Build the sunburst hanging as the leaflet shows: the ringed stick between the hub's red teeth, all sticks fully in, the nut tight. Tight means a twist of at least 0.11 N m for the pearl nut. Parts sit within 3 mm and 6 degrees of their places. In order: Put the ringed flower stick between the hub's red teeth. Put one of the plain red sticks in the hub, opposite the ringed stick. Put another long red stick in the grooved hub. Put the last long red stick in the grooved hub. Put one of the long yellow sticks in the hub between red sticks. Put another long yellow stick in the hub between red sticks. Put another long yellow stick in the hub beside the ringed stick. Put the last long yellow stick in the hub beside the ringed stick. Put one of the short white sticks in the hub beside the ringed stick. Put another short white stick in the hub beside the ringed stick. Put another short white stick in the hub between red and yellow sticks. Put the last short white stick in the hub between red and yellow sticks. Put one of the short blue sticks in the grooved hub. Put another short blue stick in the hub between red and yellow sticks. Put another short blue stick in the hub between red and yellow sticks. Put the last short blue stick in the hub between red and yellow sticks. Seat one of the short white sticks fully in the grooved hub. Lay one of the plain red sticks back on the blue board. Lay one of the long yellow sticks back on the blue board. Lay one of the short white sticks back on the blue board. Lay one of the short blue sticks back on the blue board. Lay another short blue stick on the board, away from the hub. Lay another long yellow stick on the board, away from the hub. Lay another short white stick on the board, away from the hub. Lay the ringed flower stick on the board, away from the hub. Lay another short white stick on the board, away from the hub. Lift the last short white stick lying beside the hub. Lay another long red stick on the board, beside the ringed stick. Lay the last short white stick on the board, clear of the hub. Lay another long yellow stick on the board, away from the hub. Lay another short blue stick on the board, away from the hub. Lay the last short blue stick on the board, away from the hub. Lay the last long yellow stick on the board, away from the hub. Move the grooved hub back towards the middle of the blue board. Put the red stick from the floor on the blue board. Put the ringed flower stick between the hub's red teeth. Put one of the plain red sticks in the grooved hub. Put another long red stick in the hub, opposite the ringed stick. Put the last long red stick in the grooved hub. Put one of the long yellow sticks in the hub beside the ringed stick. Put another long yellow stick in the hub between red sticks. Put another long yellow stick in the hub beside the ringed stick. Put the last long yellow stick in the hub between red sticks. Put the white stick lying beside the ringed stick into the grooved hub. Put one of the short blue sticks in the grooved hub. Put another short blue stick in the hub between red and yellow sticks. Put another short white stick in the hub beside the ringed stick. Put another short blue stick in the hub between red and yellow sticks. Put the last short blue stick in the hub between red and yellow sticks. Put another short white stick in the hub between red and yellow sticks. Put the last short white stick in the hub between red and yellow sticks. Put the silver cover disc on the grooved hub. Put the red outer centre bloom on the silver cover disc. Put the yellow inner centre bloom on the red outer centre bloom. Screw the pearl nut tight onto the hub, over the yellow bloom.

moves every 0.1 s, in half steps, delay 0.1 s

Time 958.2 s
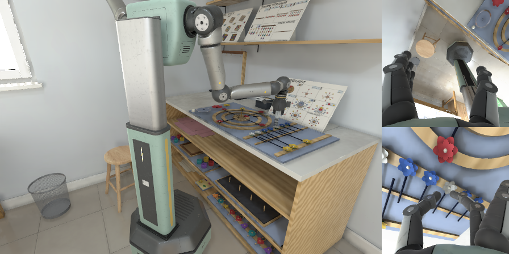C522 R633609522507599509561489579017t500482645i523602630m500517647r477602629e540560506 L445498640500600500585500447126t500576645i523426647m500426647r477426647e377424610

R538506405497560499500
R530510422499548498500
R523516439499538498500
R516516456499528498500
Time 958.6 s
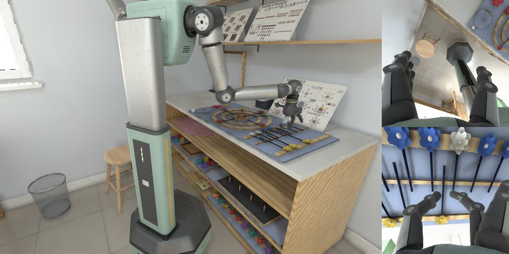C522 R640611508509599506583489555017t500482645i523602630m500517647r477602629e544560499 L445498640500600500585500447126t500576645i523426647m500426647r477426647e377424610

R508512476499516498500
R503506487
R500500496500502500500
hold
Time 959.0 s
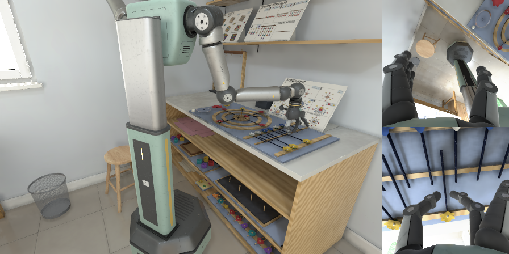C522 R641613505510599505587489549017t500482645i523602630m500517647r477602629e545560497 L445498640500600500585500447126t500576645i523426647m500426647r477426647e377424610

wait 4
R497500499
hold
hold
hold
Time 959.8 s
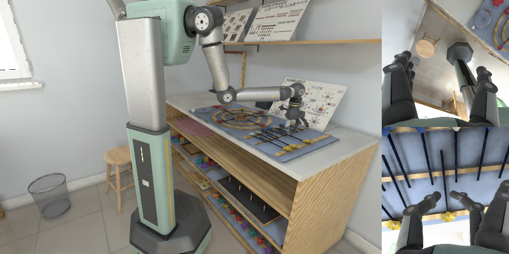C522 R641613505510599505587489549017t500482645i523602630m500517647r477602629e545560497 L445498640500600500585500447126t500576645i523426647m500426647r477426647e377424610

R501512502t500503500m500496500
R501524502t500504500m500495500
R500526500500498500500t500504500m500495500
R500520500t500504500m500494500
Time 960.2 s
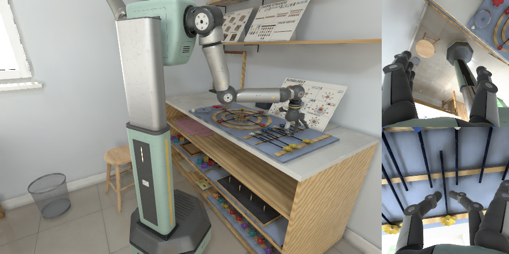C522 R641618505510599505586489549009t500485645i523602630m500512647r477602629e545560496 L445498640500600500585500447126t500576645i523426647m500426647r477426647e377424610

R497512499t500504500m500494500
Rt500504500m500494500
Rt500504501m500494500
Rt500501500m500497499
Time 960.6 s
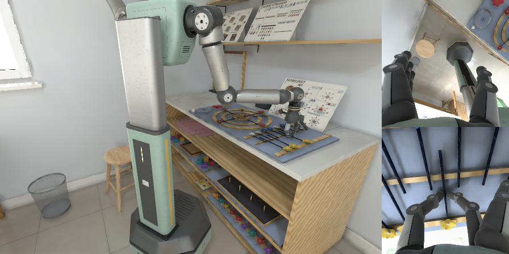C522 R641619505510599505586489549002t500488645i523602630m500508648r477602629e545560496 L445498640500600500585500447126t500576645i523426647m500426647r477426647e377424610

Rt500503498i500499501m500492496r500498502
R500502500t500505497i500495504m500489494r500494505
Ri500492507m500490495
Rt500507498m500490496r500494505
Ri500494505r500494505
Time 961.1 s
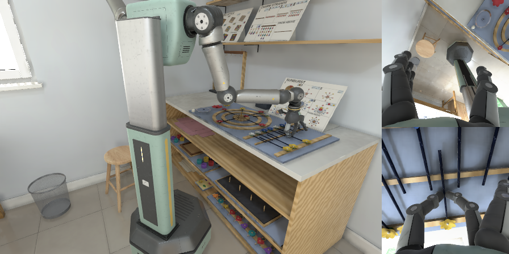C522 R641619505510599505586489550000t500488644i523597634m500506646r477597633e545560496 L445498640500600500585500447126t500576645i523426647m500426647r477426647e377424610

Ri500493505r500493505
R500500500r500493505
R500492500r500493504
R500484500i500497502r500493504
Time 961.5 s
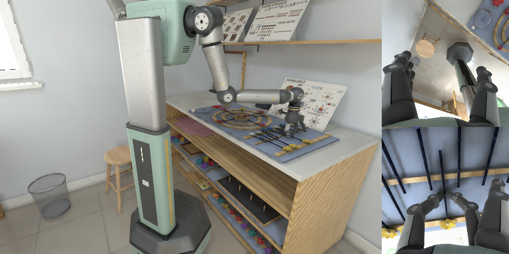C522 R641619505510599505586489550000t500489645i523590639m500507647r477590639e545560496 L445498640500600500585500447126t500576645i523426647m500426647r477426647e377424610

R500474500i500497502r500493504
R495466503500502500500r500493504
R482464513500506500500
R469470527500512500500
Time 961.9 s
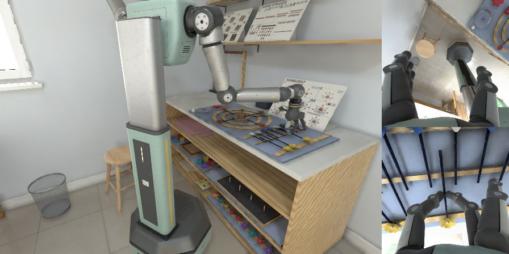C522 R640613506510599505587489548000t500489645i523587641m500507647r477582643e543561497 L445498640500600500585500447126t500576645i523426647m500426647r477426647e377424610

R448478544500520500500
R432486561500526500500r500498501
R419494572500530500500
R412498580500534500500
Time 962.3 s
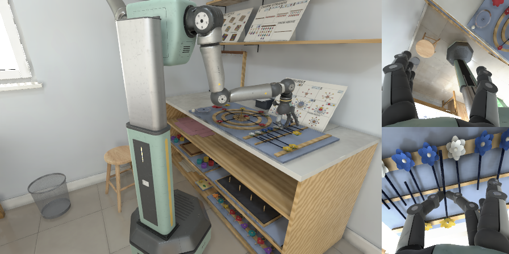C522 R628609517511599503593488534000t500489645i523587642m500507647r477580645e532563496 L445498640500600500585500447126t500576645i523426647m500426647r477426647e377424610

R410500583500536500500
R410500583500536500500
R411500580500534500500
R410502583501534502500
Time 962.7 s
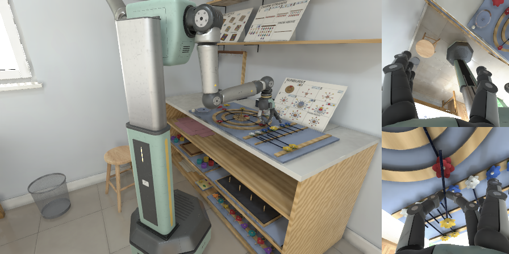C522 R608609536512599500599488508000t500489645i523587642m500507647r477579645e525564486 L445498640500600500585500447126t500576645i523426647m500426647r477426647e377424610

R411506582503536501500
R416510578503534501500
R428514565501528502500
R445516552500522500500
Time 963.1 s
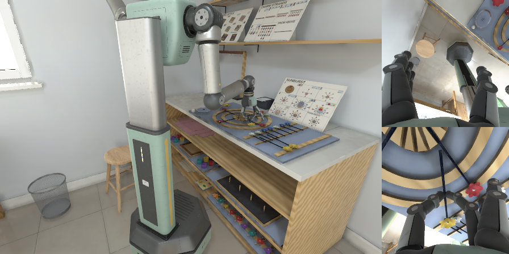C522 R589611553512599497598488482000t500489645i523587642m500507647r477579645e529563483 L445498640500600500585500447126t500576645i523426647m500426647r477426647e377424610

R465514533502514499500
R481510516503508501500
R491504504
hold
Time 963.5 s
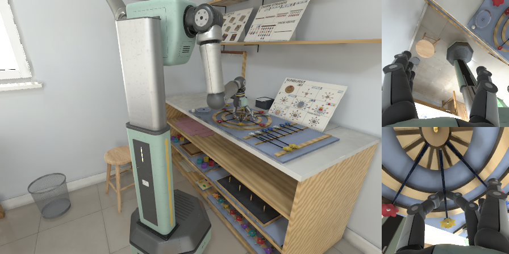C522 R582614560511599496595488473000t500489645i523587642m500507647r477579645e531563484 L445498640500600500585500447126t500576645i523426647m500426647r477426647e377424610

hold
hold
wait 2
R502500499
hold
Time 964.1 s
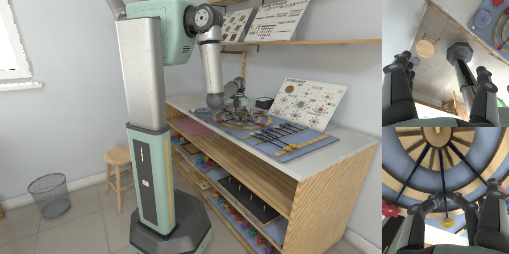C522 R582614560511599496596488473000t500489645i523587642m500507647r477579645e530563484 L445498640500600500585500447126t500576645i523426647m500426647r477426647e377424610

hold
R501498497
hold
R499500498
R499508498
R499516498
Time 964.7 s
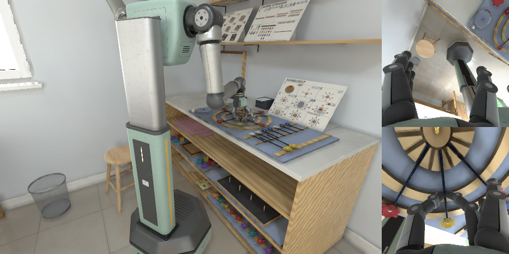C522 R582615560511599496596488473000t500489645i523587642m500507647r477579645e530563484 L445498640500600500585500447126t500576645i523426647m500426647r477426647e377424610

R499518498500498500500
R499514498
R499510498
R500508500
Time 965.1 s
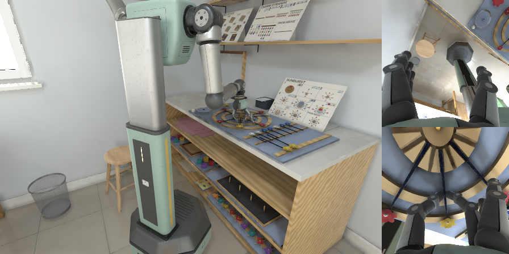C522 R582618560511599496596488474000t500489645i523587642m500507647r477579645e529563485 L445498640500600500585500447126t500576645i523426647m500426647r477426647e377424610

R501504502
R502500504
hold
hold
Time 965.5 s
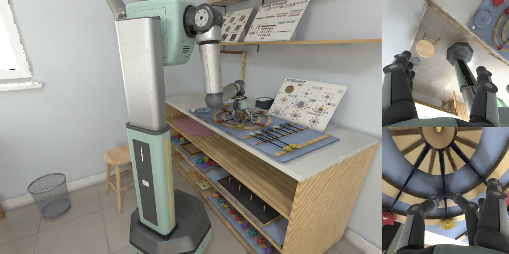C522 R582619561511599496596488474000t500489645i523587642m500507647r477579645e530563485 L445498640500600500585500447126t500576645i523426647m500426647r477426647e377424610

hold
Rt500503499m500495498
Rt500499500m500499500
Rm500501500
Rt500499500
Rt500499500m500501500
Rt500499500m500501500
Rt500495500i500501499m500505500r500502499
Rt500492499i500508494m500508499r500512493
Rt500494500i500512491r500514492
